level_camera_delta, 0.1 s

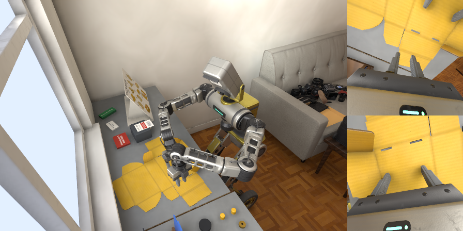R -55 982 767, 20 92 -33, -85 0 -52, 81. L -34 907 622, 1 100 -2, 79 0 61, 28. Base. Camera 1000, -5 62 78, 100 8 0

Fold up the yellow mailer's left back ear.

R503514499501500500501 L481525459496477499472 B500500500
